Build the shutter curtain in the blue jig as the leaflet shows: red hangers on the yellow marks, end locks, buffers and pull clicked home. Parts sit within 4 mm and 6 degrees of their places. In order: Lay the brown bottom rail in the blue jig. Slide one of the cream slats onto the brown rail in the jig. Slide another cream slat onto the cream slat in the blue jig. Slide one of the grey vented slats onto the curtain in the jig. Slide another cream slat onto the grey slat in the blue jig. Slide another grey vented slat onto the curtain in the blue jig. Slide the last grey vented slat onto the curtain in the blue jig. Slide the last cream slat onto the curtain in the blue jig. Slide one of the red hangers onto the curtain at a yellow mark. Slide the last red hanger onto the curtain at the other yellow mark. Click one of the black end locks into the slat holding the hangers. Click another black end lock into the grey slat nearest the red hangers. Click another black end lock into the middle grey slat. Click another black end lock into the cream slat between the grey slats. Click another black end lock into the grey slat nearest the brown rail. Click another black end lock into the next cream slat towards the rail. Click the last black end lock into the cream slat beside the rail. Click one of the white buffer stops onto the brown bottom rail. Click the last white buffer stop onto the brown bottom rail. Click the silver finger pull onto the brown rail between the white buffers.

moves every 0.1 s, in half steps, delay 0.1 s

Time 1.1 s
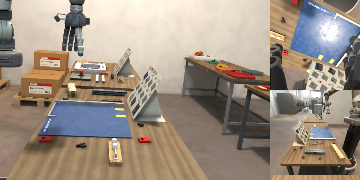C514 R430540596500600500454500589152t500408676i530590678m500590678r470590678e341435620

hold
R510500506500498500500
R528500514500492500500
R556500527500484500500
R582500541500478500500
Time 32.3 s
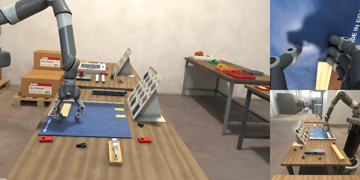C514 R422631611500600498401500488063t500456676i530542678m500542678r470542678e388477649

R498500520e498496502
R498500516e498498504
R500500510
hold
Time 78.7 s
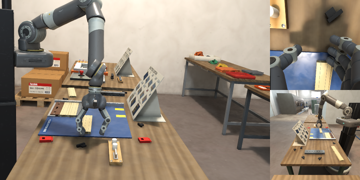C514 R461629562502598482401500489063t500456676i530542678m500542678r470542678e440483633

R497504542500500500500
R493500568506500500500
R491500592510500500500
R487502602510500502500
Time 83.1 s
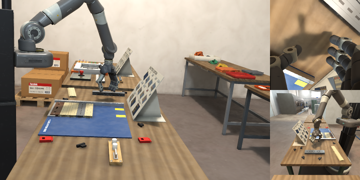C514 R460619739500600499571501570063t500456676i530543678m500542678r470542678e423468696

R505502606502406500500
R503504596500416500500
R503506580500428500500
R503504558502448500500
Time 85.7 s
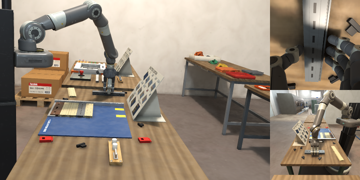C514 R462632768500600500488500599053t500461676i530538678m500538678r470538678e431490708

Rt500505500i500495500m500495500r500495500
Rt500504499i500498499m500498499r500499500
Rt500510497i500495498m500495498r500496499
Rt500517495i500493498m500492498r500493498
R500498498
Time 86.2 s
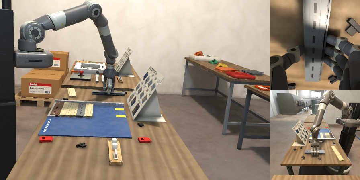C514 R462631768500600500488500599047t500464676i530534678m500534678r470535678e431490708

R500486498t500516496i500491499m500491499r500492499
R500472496500502500500m500490498r500491498
R500468484500512500500i500491498
R498470466500526502500m500491498r500492498
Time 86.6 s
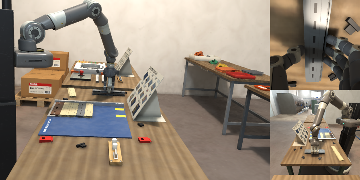C514 R462628767500600500489500599046t500465675i530534678m500534678r470534678e431487707

R499474440500546502500
R501476416500566502500t500514496i500492498e493450458
R499478396500580502500e489444452
R499480380500590502500e483444452
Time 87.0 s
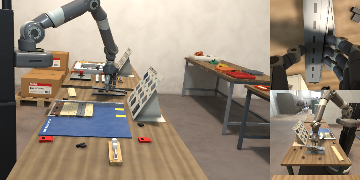C514 R461622755500600500524500597046t500465675i530534678m500534678r470534678e429478700

R498486378500594502500e483450454
R498492376500596502500
R500496376500596500500
R500498376500594500500
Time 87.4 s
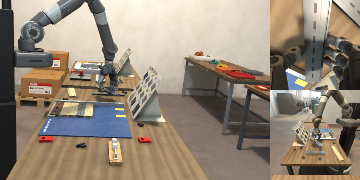C514 R461619728500600502582499557046t500465675i530534678m500534678r470534678e425466690

R500498376500594502500
R500500376500596502500
R500500376500596500500
R498500376500594500500
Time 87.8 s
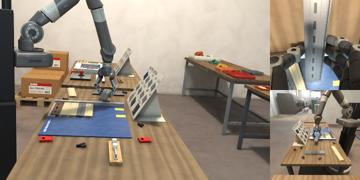C514 R461619700501600502599500485046t500465675i530534678m500534678r470534678e423460680

R498498378500594500500
R498500376498594498500
R500500378498594498500
R500500378500594498500
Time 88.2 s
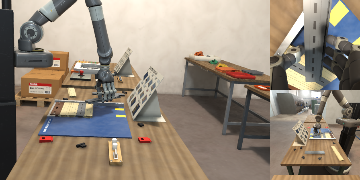C514 R461619672503600501562499422046t500465675i530534678m500534678r470534678e423458670

R498500376500596500500
R498500376498594500500
R500500378498594498500
R500502378498594498500
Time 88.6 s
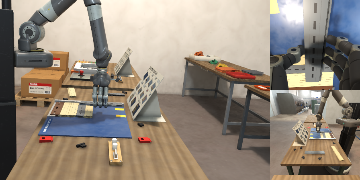C514 R460619644503600499492499400046t500465675i530534678m500534678r470534678e424458660

R500506376498594500500e520522470
R500510378496594500500e526530472
R499514382496592500500e532538478
R499516390498584500500e536544482
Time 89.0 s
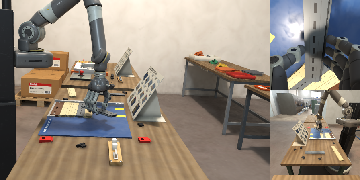C514 R460620616502600496426498433046t500465675i530534678m500534678r470534678e429463652

R499516410498568500500
R501518436496550500500
R500526468496530498500
R498534492498514498500
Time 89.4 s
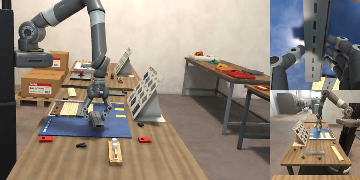C514 R460624596499600495402498481046t500465675i530534678m500534678r470534678e436473648

R498530508
R498520516500500500500
R498508512
R498502506500500500500
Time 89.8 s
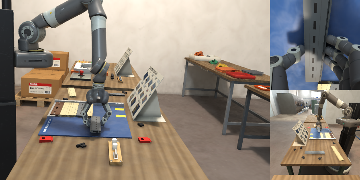C514 R460631596499600494401498488046t500465675i530534678m500534678r470534678e439477647

hold
hold
R500502506500502500500
R500504512
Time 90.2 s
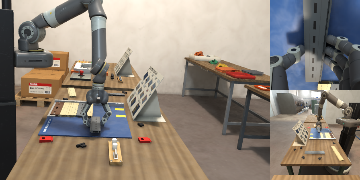C514 R460631597499600494401498488046t500465675i530534678m500534678r470534678e439477647

R500502516
R500500518
R498500518
R498500516
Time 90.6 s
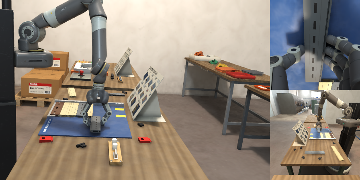C514 R460632600499600494401498489046t500465675i530534678m500534678r470534678e439477649

hold
R500500502
hold
hold
Rt500507498i500496499m500496499r500496499
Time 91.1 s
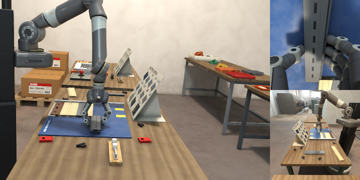C514 R459632602499600494401498489046t500465675i530534678m500534678r470534678e439477650

R500500502t500499500i500499500m500499500r500499500
Rt500499500i500502500m500502500r500502500
R500498500t500498500i500503500m500503500r500503500
R500488494t500497500i500504500m500504500r500504500
R502476484t500493500i500507500m500507500r500507500
R508478466498500500500r500505500
